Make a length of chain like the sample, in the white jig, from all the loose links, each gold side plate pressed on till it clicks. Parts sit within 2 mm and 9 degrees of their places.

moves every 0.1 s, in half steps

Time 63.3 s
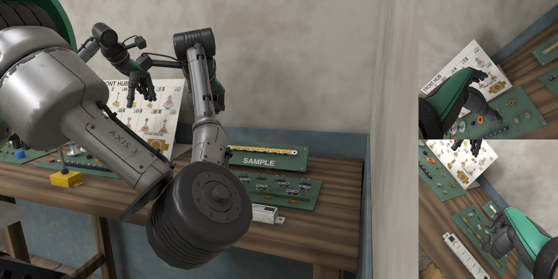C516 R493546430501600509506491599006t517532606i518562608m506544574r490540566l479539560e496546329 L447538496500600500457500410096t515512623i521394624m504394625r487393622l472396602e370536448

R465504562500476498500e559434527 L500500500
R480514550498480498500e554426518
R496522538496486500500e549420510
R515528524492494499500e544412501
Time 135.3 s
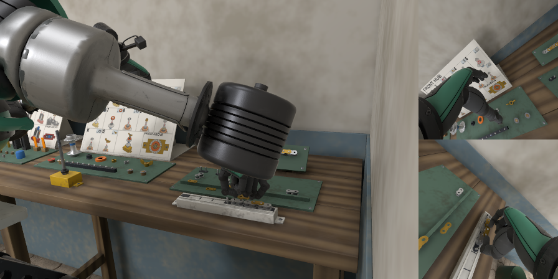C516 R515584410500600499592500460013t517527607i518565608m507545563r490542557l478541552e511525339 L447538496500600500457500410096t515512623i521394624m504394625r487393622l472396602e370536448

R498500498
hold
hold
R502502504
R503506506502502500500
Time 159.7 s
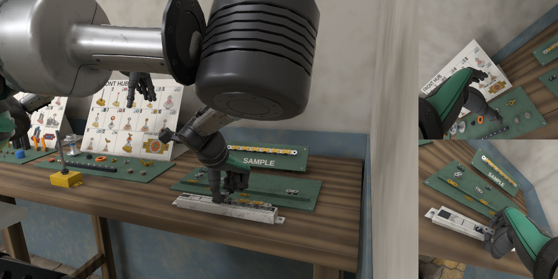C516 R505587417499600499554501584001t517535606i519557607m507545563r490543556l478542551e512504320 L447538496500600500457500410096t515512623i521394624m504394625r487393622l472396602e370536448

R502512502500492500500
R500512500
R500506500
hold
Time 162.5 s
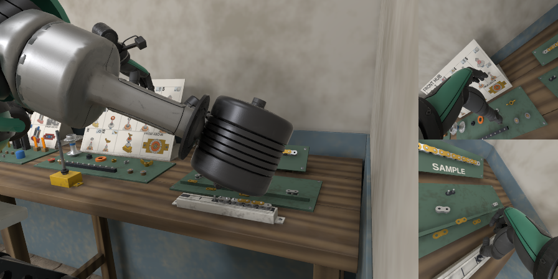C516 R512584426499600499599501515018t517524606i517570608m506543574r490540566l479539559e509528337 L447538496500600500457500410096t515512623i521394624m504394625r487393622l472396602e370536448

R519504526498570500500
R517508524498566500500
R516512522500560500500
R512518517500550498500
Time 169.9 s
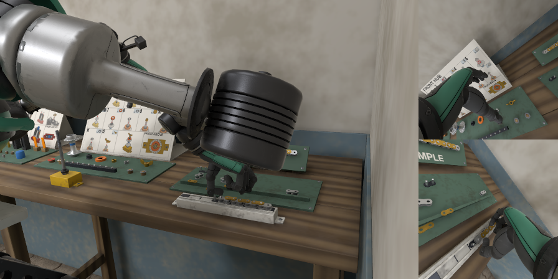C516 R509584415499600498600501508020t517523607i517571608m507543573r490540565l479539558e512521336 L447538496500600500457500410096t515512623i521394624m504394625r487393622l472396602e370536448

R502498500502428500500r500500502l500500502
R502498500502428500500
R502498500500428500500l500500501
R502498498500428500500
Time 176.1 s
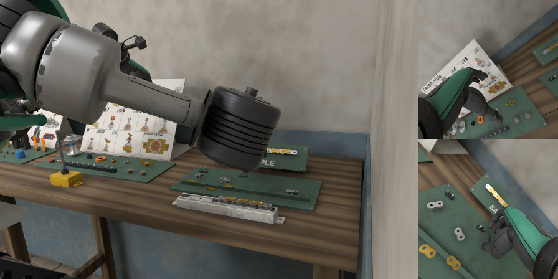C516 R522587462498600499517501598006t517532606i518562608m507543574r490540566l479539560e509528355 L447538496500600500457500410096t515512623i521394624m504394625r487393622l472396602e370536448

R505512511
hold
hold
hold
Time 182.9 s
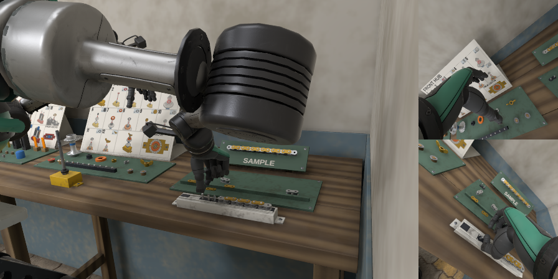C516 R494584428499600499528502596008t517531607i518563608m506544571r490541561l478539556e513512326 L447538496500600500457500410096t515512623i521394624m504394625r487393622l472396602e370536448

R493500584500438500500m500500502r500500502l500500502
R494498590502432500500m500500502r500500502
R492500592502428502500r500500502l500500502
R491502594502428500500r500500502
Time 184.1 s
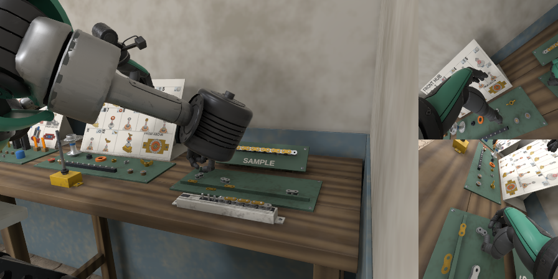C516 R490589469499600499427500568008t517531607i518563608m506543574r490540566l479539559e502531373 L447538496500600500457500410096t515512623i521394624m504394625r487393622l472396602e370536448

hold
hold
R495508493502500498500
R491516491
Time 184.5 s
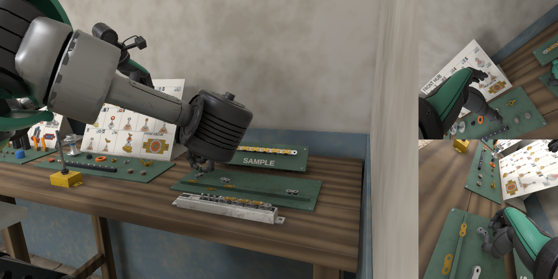C516 R489590468499600500427500568008t517531607i518563608m506543574r490540566l479539559e502531372 L447538496500600500457500410096t515512623i521394624m504394625r487393622l472396602e370536448

R491520489
R495518493
R498518496
R500514500
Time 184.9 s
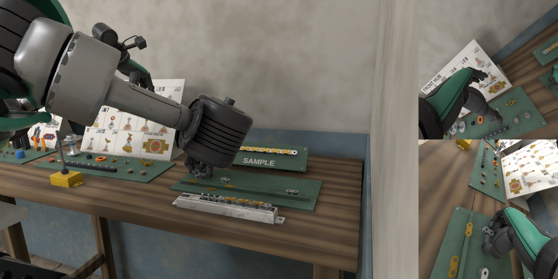C516 R488594467500600500427500568008t517531607i518563608m506543574r490540566l479539559e502533371 L447538496500600500457500410096t515512623i521394624m504394625r487393622l472396602e370536448

hold
hold
Rt500501500
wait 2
Rt500505500i500496501
hold
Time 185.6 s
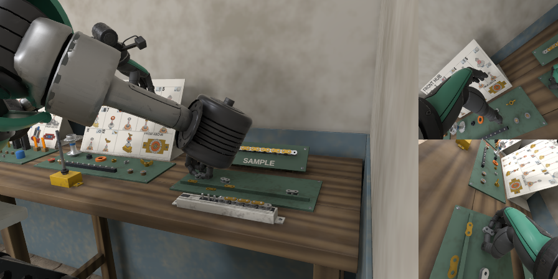C516 R488594467499600500427500568004t517533607i518561608m506543574r490540566l479539559e502533371 L447538496500600500457500410096t515512623i521394624m504394625r487393622l472396602e370536448

Ri501495500
Rt500499500
Rt500500499i500498499
Rt501503497i501496497m500500497r500500497l500500498
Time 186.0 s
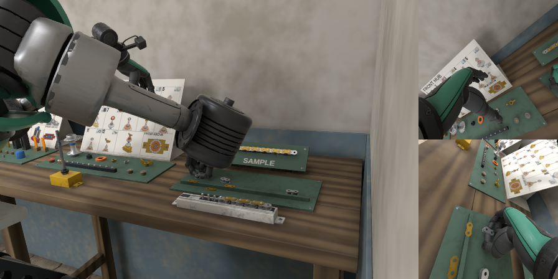C516 R488594467499600500427500568002t517534606i518559608m506543574r490540566l479539559e502533371 L447538496500600500457500410096t515512623i521394624m504394625r487393622l472396602e370536448

Rt501506496i501494497
Rm500500497r500500497l501500497
R500492500t501506498i501494498m500500497r500500497
R500478500m500500497r500500497l501500498
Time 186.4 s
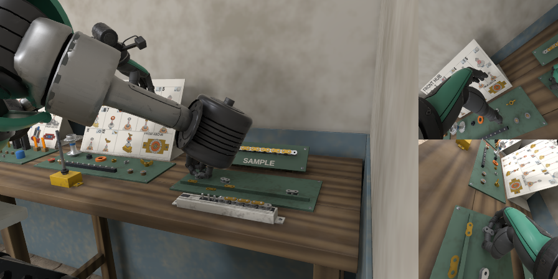C516 R488593467499600500427500568001t518535606i519558607m506543570r490540562l479539556e502533371 L447538496500600500457500410096t515512623i521394624m504394625r487393622l472396602e370536448

R500464496500502500500i501494497m500500497r500500497l500500498
R503456488500508500500i501493497m500500497r500500497l500500498
R507458475500520500500
R511460457500534500500t500507497m500500497r500501497l500501498
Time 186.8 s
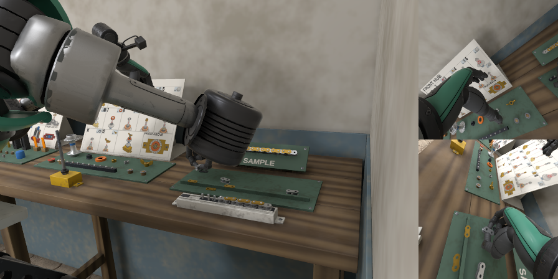C516 R489585464500600500434500575001t518535606i519558608m506544566r490540559l479540554e505530367 L447538496500600500457500410096t515512623i521394624m504394625r487393622l472396602e370536448

R515472439500548500500
R518484430500556500500
R517496423500560500500m500501498r499501499l500501498e528458398
R517500421500562502500
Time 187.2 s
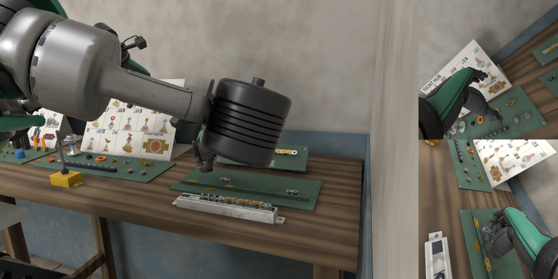C516 R493582450501600500467500595001t518535606i519558608m506544564r490541557l479541552e512524347 L447538496500600500457500410096t515512623i521394624m504394625r487393622l472396602e370536448

R517500421500562502500
R517498423500562502500t501507497m500501499r500502499
R517498423500562502500
R517500421500564502500
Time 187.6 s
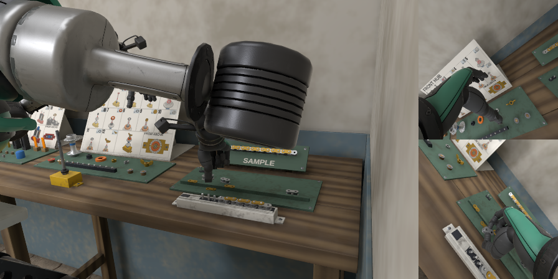C516 R497582434500600500510500599002t518535606i519558608m506545562r490543556l478541551e513514331 L447538496500600500457500410096t515512623i521394624m504394625r487393622l472396602e370536448

R517502425500560500500
R514504433500554500500
R512506449500544500500
R508506465498530500500
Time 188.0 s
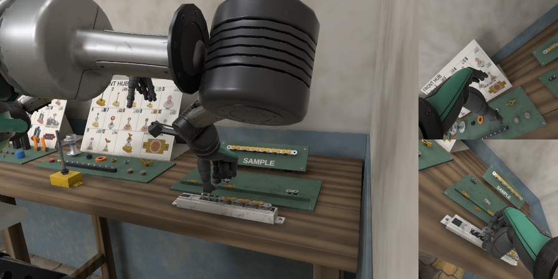C516 R499583421500600501544499590002t518535606i519558608m506545562r490543556l478541551e513506322 L447538496500600500457500410096t515512623i521394624m504394625r487393622l472396602e370536448

R504504480498516500500
R501502492
hold
hold
hold
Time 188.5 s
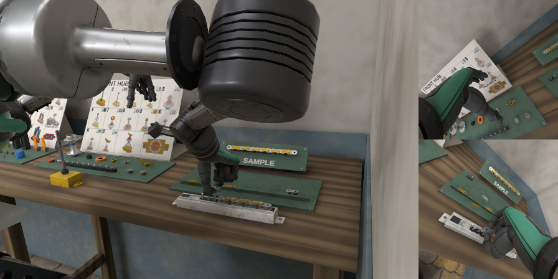C516 R500583420500600500547500588002t518535606i519558608m506545562r490543556l478541551e512505321 L447538496500600500457500410096t515512623i521394624m504394625r487393622l472396602e370536448

R498502500500502500500
R496506502500504502500
R492508501498506502500
R492508503498506502500
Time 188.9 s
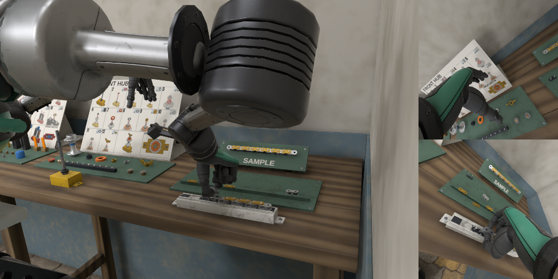C516 R499585420499600499550501587002t518535606i519558608m506545562r490543556l478541551e512506322 L447538496500600500457500410096t515512623i521394624m504394625r487393622l472396602e370536448

R494508503
R498508500
R498510500
R500510500500498500500
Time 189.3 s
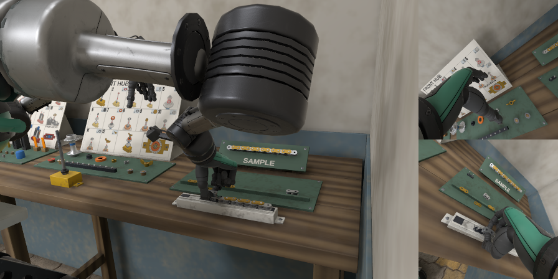C516 R498587420499600499551502586002t518535606i519558608m506545562r490543556l478541551e513508323 L447538496500600500457500410096t515512623i521394624m504394625r487393622l472396602e370536448

R500510500500494500500
R502510500500488500500
R500508500500488500500
R500508500
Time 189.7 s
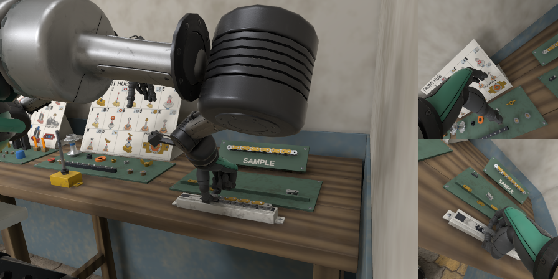C516 R498589420499600499545502589002t518535606i519558608m506545562r490543556l478541551e512508323 L447538496500600500457500410096t515512623i521394624m504394625r487393622l472396602e370536448

hold
hold
Rt501506497
Rt500503499i500497499
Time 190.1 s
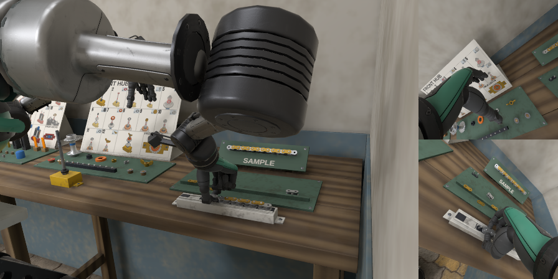C516 R498589420499600499545501589002t518535606i519558608m506545562r490543556l478541551e512508323 L447538496500600500457500410096t515512623i521394624m504394625r487393622l472396602e370536448

Rt500499500i500500501
Ri500501500
Rt500498500i500502500
R500502500t500498500i500503500
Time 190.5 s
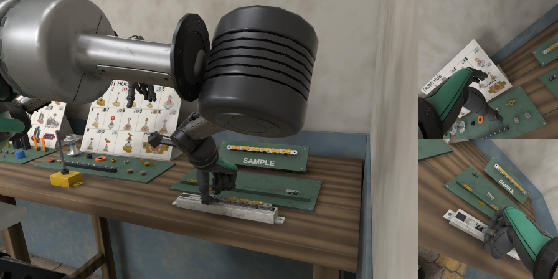C516 R498589420499600499545502589004t518533606i519559608m506545562r490543556l478541551e512508323 L447538496500600500457500410096t515512623i521394624m504394625r487393622l472396602e370536448

Rt500498500
Ri500503501
hold
R500490500
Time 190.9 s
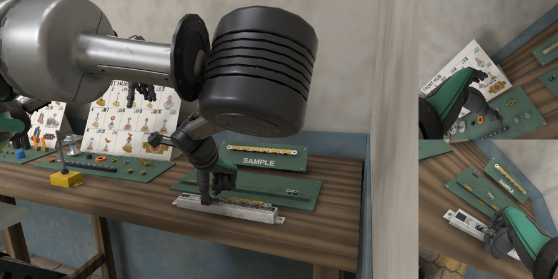C516 R498589420499600499545502589007t518531606i519561607m506545562r490543556l478541551e512508323 L447538496500600500457500410096t515512623i521394624m504394625r487393622l472396602e370536448

R500474500t500501500i499502501
R504468504i499502500m500499502r500499502l500499501
R507476511i499501500m500498507r500498504l500499503
R515488524500498500500m500498507r500499503l501497504
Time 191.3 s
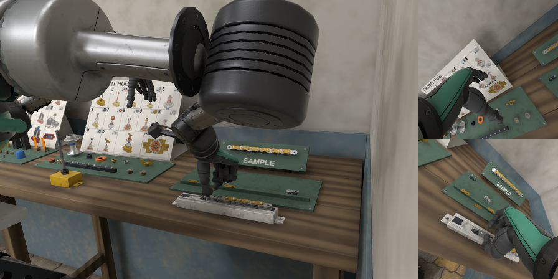C516 R499584422499600499545502589006t518532606i518563608m506544567r490541559l478540553e513507323 L447538496500600500457500410096t515512623i521394624m504394625r487393622l472396602e370536448

R526496539i500499500m500499507r500499506l501499505
R536500554500498500500m500500505r500499505
R541504563500498500500m500501503r500499505l500500503
R541508563m500500502r500500502
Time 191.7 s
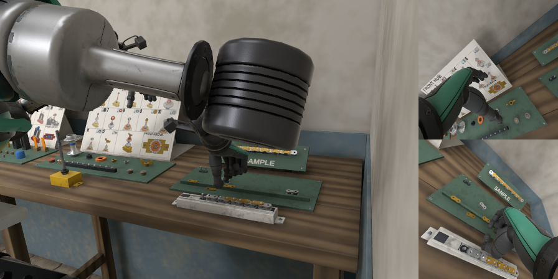C516 R506585433499600498543502590006t518532606i518562608m506543573r490540564l479539557e513514329 L447538496500600500457500410096t515512623i521394624m504394625r487393622l472396602e370536448

R538510559502498498500m500500502r500500502l500500502
R529512546502498498500
R519516528
R510512515
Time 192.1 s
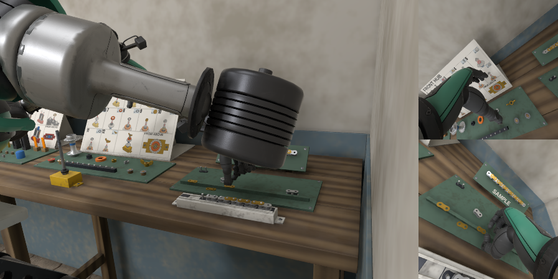C516 R511588441499600499542502591005t518532606i518562608m506543574r490540566l478539559e512521336 L447538496500600500457500410096t515512623i521394624m504394625r487393622l472396602e370536448

hold
R500500500l500500501
hold
hold
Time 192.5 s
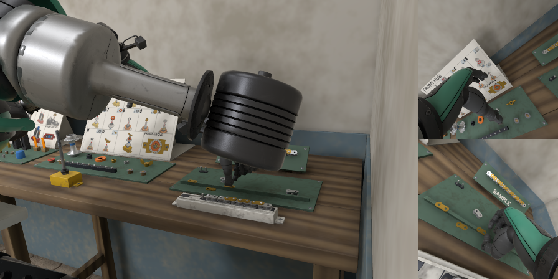C516 R512588441499600499542501591005t518532606i518562608m506543574r490540566l478539560e512521336 L447538496500600500457500410096t515512623i521394624m504394625r487393622l472396602e370536448

R494504503500498500500
R487510505
R485514504500498500500e499504508
R490514503
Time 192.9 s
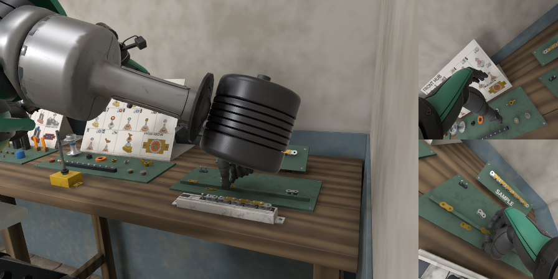C516 R510590442499600499541501591005t518532606i518562608m506543574r490540566l478539560e512522337 L447538496500600500457500410096t515512623i521394624m504394625r487393622l472396602e370536448

R496510502
R498510500
hold
hold
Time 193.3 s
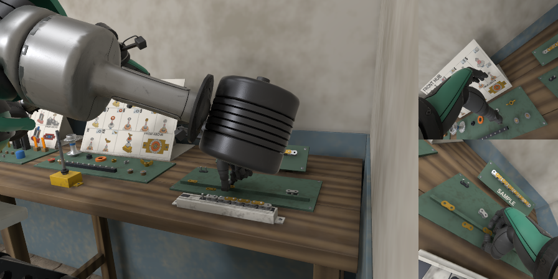C516 R509592442499600499541501591005t518532606i518562608m506543574r490540566l478539560e512523338 L447538496500600500457500410096t515512623i521394624m504394625r487393622l472396602e370536448

hold
Rt500502500i501497500
Rt500505500i501495500
Ri501495500
Ri500495500
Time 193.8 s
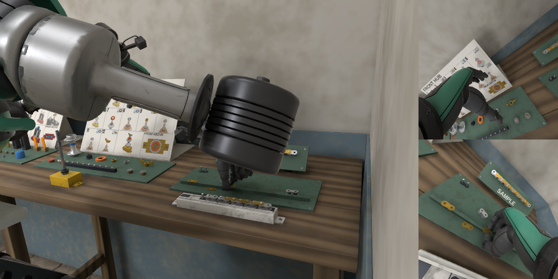C516 R509592442499600499541501591000t518536607i519558609m506543574r490540566l478539560e512523338 L447538496500600500457500410096t515512623i521394624m504394625r487393622l472396602e370536448

Rt500497499i500499499
Rt500500498i500496497m500500499r500500499l501500499
Rt501504496i501495496m500500497r500500497l501500497
Rt501507497i501493497
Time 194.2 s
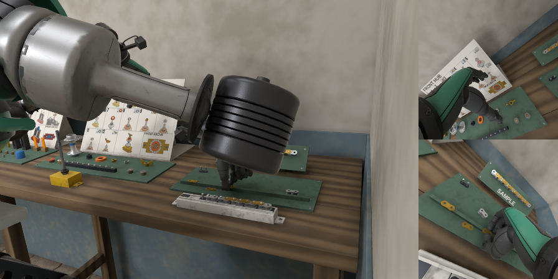C516 R509592442499600499541501591001t518534606i519557607m506543572r490540564l479539558e512523338 L447538496500600500457500410096t515512623i521394624m504394625r487393622l472396602e370536448

R500496500m500500497r500500497l501500497
R498484500t500507497m500500497r500500497l501500497
R498470498m500500497
R499460492m500500497r500500497l500500498
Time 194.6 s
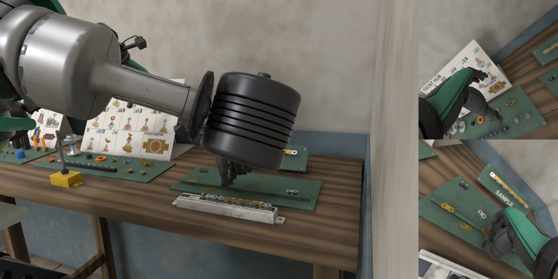C516 R509588442499600499541501591001t518534606i518556608m506543569r490540561l479539555e512522337 L447538496500600500457500410096t515512623i521394624m504394625r487393622l472396602e370536448

R496458483m500500497r500500497l500500498
R492472467
R486488450m500500497r500501498l500501498
R483498434498502500500
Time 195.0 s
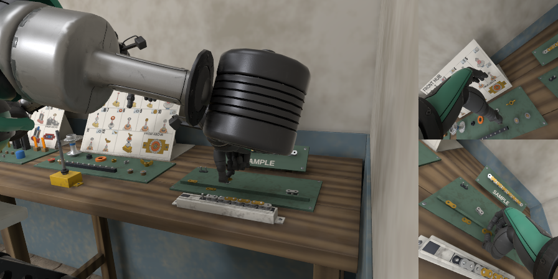C516 R507583434500600499541501591001t517534606i518556608m507543565r491540558l479540552e513516331 L447538496500600500457500410096t515512623i521394624m504394625r487393622l472396602e370536448

R480500425
R482502428500502500500m500501498r499501499l500501499
R483504436500502502500
R487506454t501506497i501494496l500501499
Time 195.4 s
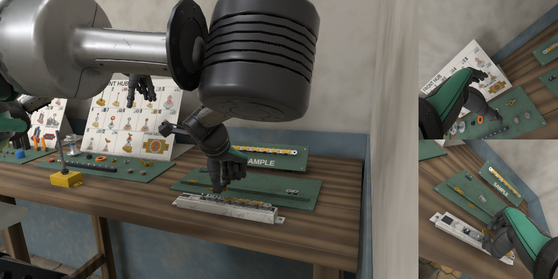C516 R504584420499600499543501590001t517534606i518556608m507544563r490541557l478541551e512505322 L447538496500600500457500410096t515512623i521394624m504394625r487393622l472396602e370536448

R493506473t501504498i501496498m500501499r500501499
R497504488t500503498i500497498m500500501r500501500l500500501
Ri501497498m500500502r500501501
hold
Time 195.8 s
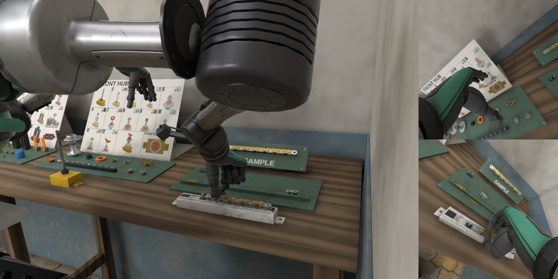C516 R503584418499600499543501590001t518534606i519557608m507544564r490542557l478541552e512502320 L447538496500600500457500410096t515512623i521394624m504394625r487393622l472396602e370536448

Rt500503499m500500502r500500501l501500501
hold
R498500502
R494502503500502500500
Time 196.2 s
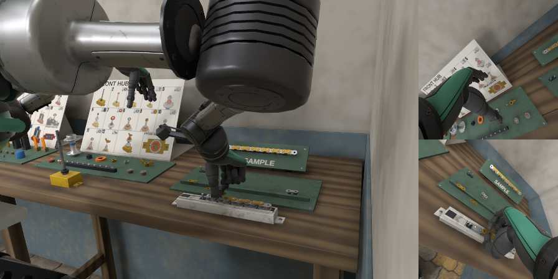C516 R503585418499600499543501590001t517534606i519556608m507544566r490542558l479541553e512502320 L447538496500600500457500410096t515512623i521394624m504394625r487393622l472396602e370536448

R489502505
R492504503500502500500
R496506502
R498508500500502500500
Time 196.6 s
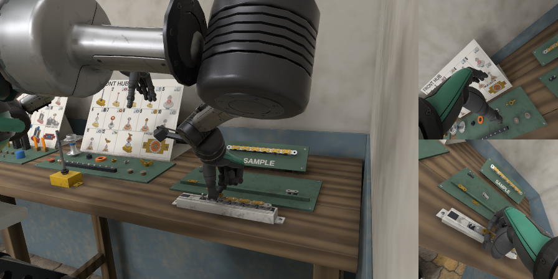C516 R502586419499600499544501590001t517534607i519556608m507544566r490542558l479541553e512504321 L447538496500600500457500410096t515512623i521394624m504394625r487393622l472396602e370536448

R500508500500504500500
R500506500
hold
hold
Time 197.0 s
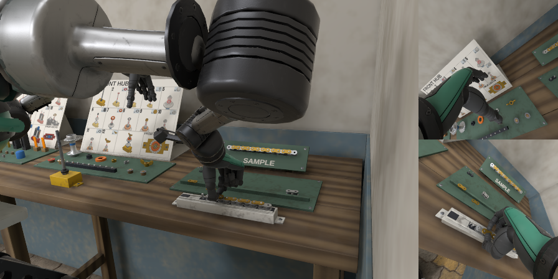C516 R502587419499600499546501589001t517534606i519556608m507544566r490542558l479541553e512505321 L447538496500600500457500410096t515512623i521394624m504394625r487393622l472396602e370536448

Rt500502499i500498499
Rt500501500i500499500
Rt500499500i500501500
Rt500498500i500502500
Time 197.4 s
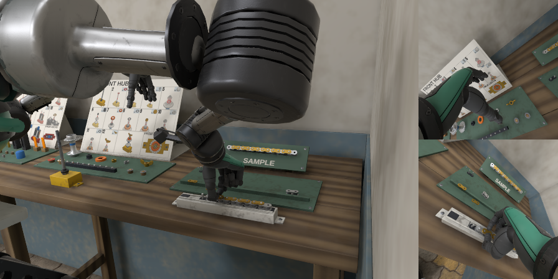C516 R502587419499600499546502589002t517534606i519557608m507544566r490542558l479541553e512505321 L447538496500600500457500410096t515512623i521394624m504394625r487393622l472396602e370536448

Rt500497501i500503500
Rt500498500i499504500m500499503r500499502l500499502
Rm500499505r500499505l500499504
Ri499502500m500500506r500500504
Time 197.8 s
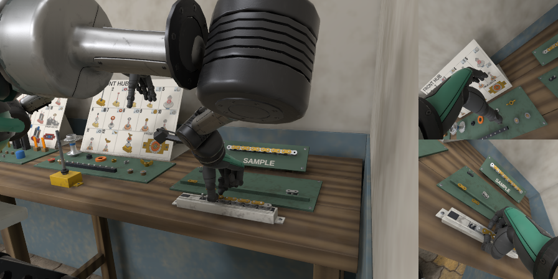C516 R502587419499600499546501589006t517532606i518561608m507543569r490541561l478540555e512505321 L447538496500600500457500410096t515512623i521394624m504394625r487393622l472396602e370536448

R500496500500498498500m500500505r500500503l500500503
R502488498500494498500m500500502r500500502
R502486498500492500500m500500502r500500502l500500502
R502490498r500500502
